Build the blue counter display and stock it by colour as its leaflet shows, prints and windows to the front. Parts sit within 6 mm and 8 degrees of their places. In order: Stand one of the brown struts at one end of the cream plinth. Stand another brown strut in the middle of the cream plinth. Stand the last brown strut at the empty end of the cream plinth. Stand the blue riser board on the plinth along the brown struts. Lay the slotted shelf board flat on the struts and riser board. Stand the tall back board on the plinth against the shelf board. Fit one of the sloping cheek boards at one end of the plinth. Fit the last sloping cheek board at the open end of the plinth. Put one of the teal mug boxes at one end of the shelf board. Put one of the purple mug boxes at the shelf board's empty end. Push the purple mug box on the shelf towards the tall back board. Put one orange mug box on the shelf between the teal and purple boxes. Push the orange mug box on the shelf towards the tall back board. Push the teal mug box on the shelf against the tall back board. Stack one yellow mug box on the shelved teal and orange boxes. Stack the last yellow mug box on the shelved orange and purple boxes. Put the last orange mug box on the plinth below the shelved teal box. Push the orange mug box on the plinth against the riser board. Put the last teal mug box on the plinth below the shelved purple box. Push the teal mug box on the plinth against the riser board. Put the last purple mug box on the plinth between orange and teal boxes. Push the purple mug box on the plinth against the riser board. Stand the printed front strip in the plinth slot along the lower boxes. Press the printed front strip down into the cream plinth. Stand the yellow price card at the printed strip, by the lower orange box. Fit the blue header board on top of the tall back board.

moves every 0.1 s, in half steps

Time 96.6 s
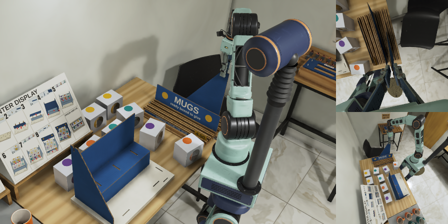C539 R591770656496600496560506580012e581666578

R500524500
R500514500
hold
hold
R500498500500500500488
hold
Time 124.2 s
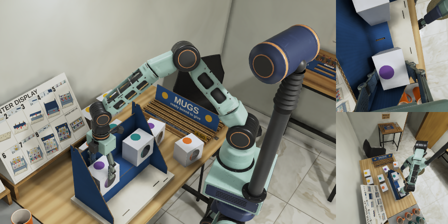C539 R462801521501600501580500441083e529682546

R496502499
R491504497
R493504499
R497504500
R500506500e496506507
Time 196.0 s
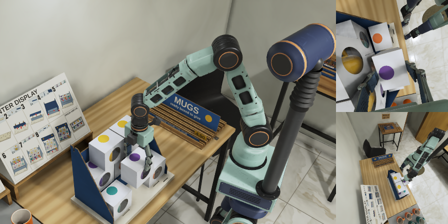C539 R496795530502600501581499441083e561667532

R501506501
hold
hold
hold
R503508500500502500500
R504520499
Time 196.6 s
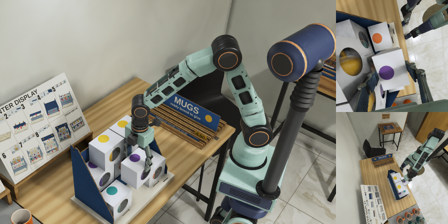C539 R496797530501600501580499440083e560667532

R504540499
R501554499
R501564501e460526492
R501564501
R501560501
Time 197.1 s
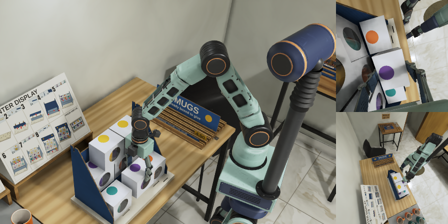C539 R497812530501600501580499440083e550673530

R501554501
R500542500
R500528500
R500512500
R501502501
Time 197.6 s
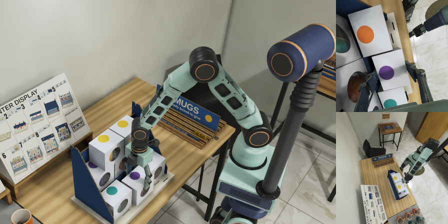C539 R497822530501600501580499440083e544679530

hold
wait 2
R500502500
R500506500
R500508500
R500506500
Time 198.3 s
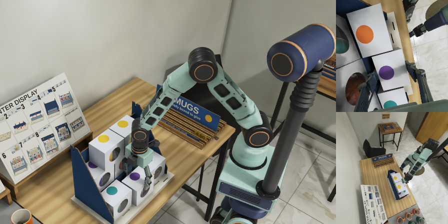C539 R497824530501600501580499440083e543679530

R500498500
hold
hold
hold
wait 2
R500500500500500500508
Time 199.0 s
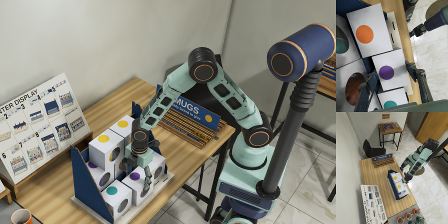C539 R497824530501600501580499440083e543679531

hold
hold
hold
R500498500501502501500
R503488500507500510500
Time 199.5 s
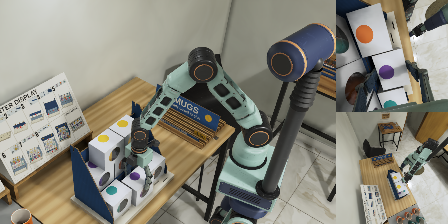C539 R497823530501600501580500440091e543679530

R504478499513500518500
R507476496517500522500
R504478496519500524493
R497486500513500515500
R490494507504500504483
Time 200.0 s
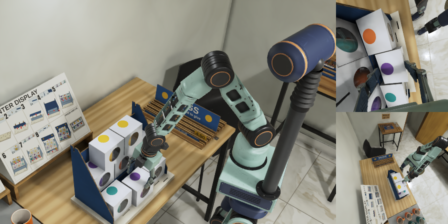C539 R498818529483597514578522442084e553673516

R485500513
R486500511
R490500507
R492500506
hold
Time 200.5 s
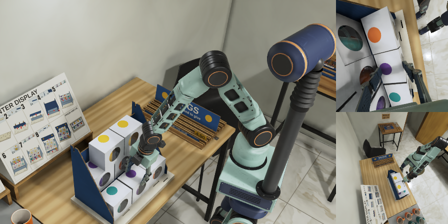C539 R495818532483598514578522442073e551674518

hold
hold
R513480490
R527462484500504500500
R538456495501520501500
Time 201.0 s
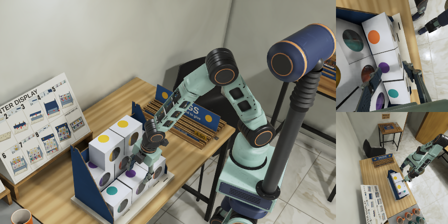C539 R498812530483597515576522439072e556671517

R544464512500536500500
R541474527500550500500
R541482541500560500500
R541488546497564500500
R540490548497564500500
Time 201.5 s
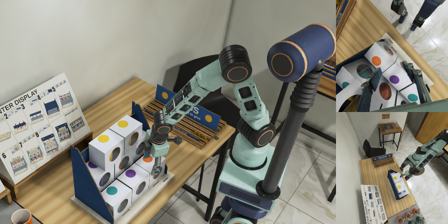C539 R510806540491598520535522409072e565666516

R539492549500562500500
R540494548499562501460
R536494546499562501460
R537492548499564501460
R537494548497564503460e501500501
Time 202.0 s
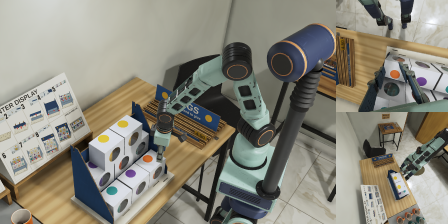C539 R521804553502598520476520405041e567665517

R537494548497562503465e499500504
R536494549500562503500
R534496551500562503500
R532498551499562504500
R527500552499564504500
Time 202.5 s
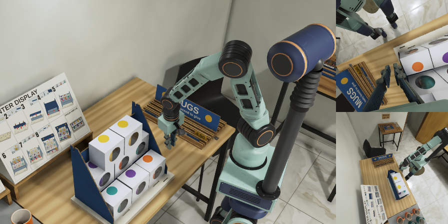C539 R530803566509599514425516435013e566665520

R524502552499564504500
R520504551500562506500
R516506552500562506500
R513510552500562506500
R507512552500562506500
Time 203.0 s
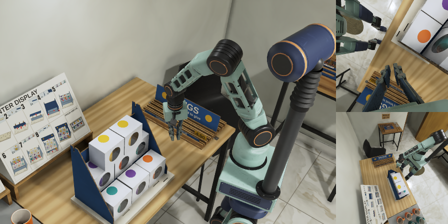C539 R535805580511599507401511490013e559668526

R503514554500562506500
R502516552500562506500
R499516552500562506500
R499516555500564506500e455534526
R498518557503562506500e456536527
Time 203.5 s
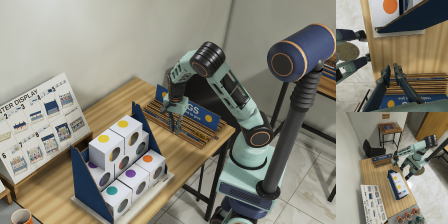C539 R535809595508600501413507549013e546676534

R498518554503562506500e463532531
R498518554501562507500
R498518557501562504500
R499518555501564504500
R499518552503564506500
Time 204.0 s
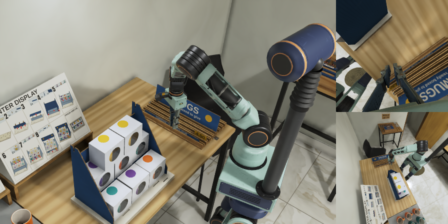C539 R534814610504600499457503590013e537686544

R500518551503562506500
R499518552503562503500
R496518555501562501500
R496520555500562503500e473548533
R499522555503564503500
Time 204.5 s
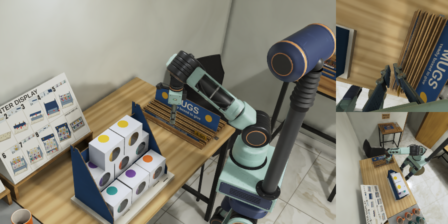C539 R534820625501600499515501599013e530698553

R499526552501564501500
R499528550501560501500
R499538544501550501500
R499544533501540501500
R500540517501522501500
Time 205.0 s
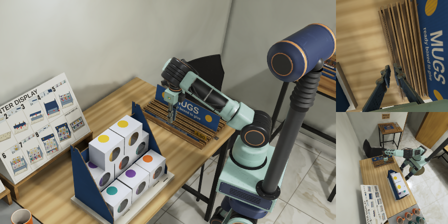C539 R533829637500600499559500580013e526711563

R500530506501508501500
R500518500
hold
hold
hold
hold
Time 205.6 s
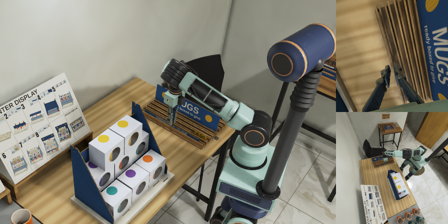C539 R534833637500600500561500580013e525714565

R503510506499498501500
R507518510496498504500
R506522508
R501520501e497518509
R499512499
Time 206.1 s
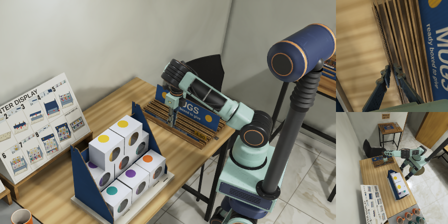C539 R534837638498600498560503580013e526717569

R500504500
hold
R500500500500500500487
hold
hold
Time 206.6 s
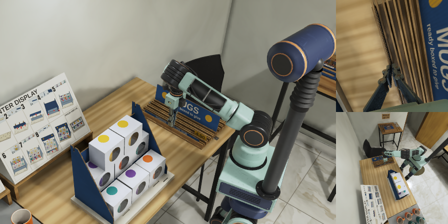C539 R534837638498600498560503580004e526717569

hold
hold
hold
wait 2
R500480500
R501458499
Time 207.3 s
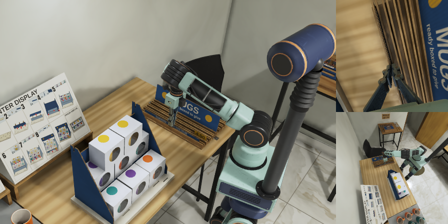C539 R534836638498600498560503580003e526716568

R506446494499496499500
R511444483499490499500
R524438456497478500500
R536432429496464501500e522424449
R546432413496456501500
